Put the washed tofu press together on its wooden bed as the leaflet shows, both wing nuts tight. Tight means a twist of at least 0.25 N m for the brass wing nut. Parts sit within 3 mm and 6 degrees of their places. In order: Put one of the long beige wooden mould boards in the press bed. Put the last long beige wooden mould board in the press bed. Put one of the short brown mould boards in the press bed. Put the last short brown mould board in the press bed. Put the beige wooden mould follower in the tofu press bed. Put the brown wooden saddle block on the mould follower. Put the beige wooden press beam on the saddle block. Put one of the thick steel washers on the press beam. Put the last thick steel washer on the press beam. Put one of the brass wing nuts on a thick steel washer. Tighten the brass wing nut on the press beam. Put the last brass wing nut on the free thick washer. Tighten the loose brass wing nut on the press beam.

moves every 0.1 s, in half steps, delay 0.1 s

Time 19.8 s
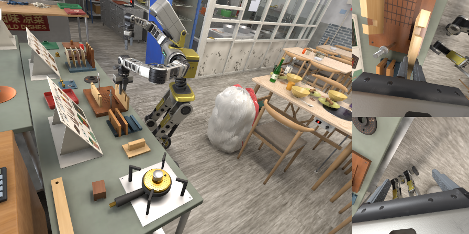C535 R425633661500600500513500599110e462601719 L437666537494600499583506556014e489601486

L423496595500500504500e408490569
L429502587499500506500e422500568
L441510575e437502564
L462524547500500504500e460512541
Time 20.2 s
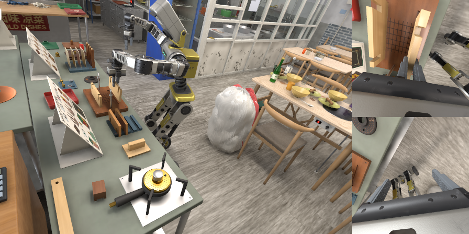C535 R425633661500600500513500599110e462601719 L422667557491600499582508556014e471600502

L482536521e481518518
L494530504
L498514499
hold
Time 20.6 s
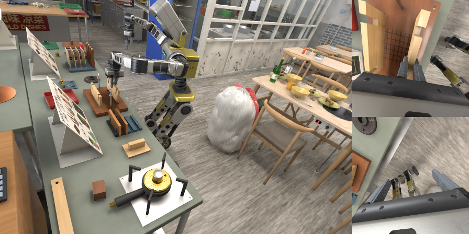C535 R425633661500600500513500599110e462601719 L419672559490599499582509556014e469603504

hold
L499508497
L499518497
L503516499
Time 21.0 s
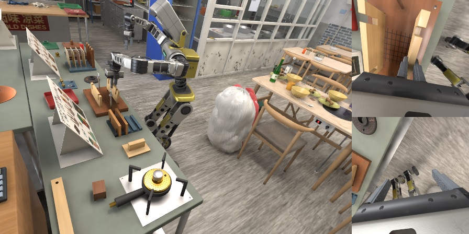C535 R425633661500600500513500599110e462601719 L419674559490599499582509556014e469604504

L504510502
L504506500503500497500
L503506497505500493500
L501506494508500491500
